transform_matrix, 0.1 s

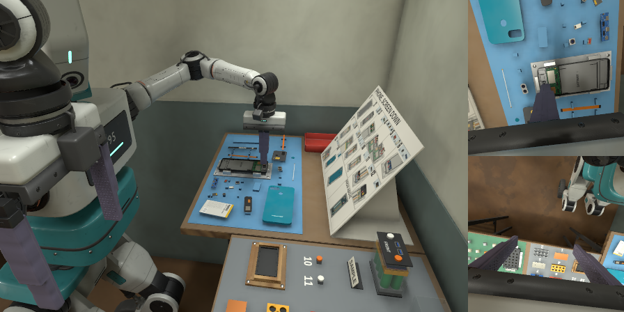R 292 -330 285, 0 0 -100, 0 100 0, 128. L 474 334 37, 0 0 -100, -100 4 0, 0. Base. Camera 522 -582 568, -14 86 -49, 99 14 -3
right matrix: -1.000 0.001 0.000 0.292 0.001 1.000 0.001 -0.330 0.000 0.001 -1.000 0.285; gripper: 0.128
left matrix: -0.037 -0.999 -0.001 0.474 -0.999 0.037 0.000 0.334 0.000 0.001 -1.000 0.037; gripper: 0.000
base: 0.000 0.000 0.000

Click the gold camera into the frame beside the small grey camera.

left matrix: -0.040 -0.999 -0.002 0.474 -0.999 0.040 0.001 0.334 -0.001 0.002 -1.000 0.032
